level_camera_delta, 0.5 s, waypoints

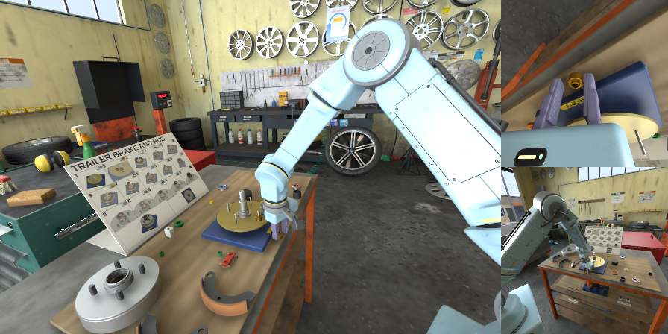R 45 421 545, 0 100 0, -74 0 -67, 30. Base. Camera 451, -3 36 93, 100 8 0

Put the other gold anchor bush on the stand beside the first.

R500503501500500500479 B500501500
